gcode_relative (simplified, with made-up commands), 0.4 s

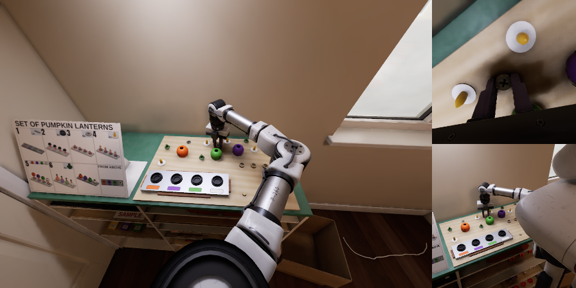R 828 -71 903, 1 -1 -100, -49 -87 1, 23. Base. Camera 253 -8 1448, 73 -7 -68, -9 -100 0

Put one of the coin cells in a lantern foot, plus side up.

G91 G1 X-15.8 Y23.7 Z44.3 A0.2 B0.1 C0.0 S12.7
